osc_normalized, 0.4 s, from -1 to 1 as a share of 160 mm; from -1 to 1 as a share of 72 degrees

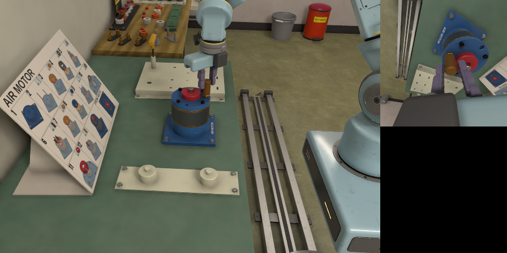R 441 -200 144, 0 -1 -100, 78 63 0, 26. Base. Camera 463 624 574, 3 -81 -58, -100 -5 2

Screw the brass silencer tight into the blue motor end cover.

[0.043, -0.005, -0.003, 0.004, 0.003, 0.479, 0.28, 0.000, 0.000, 0.000]
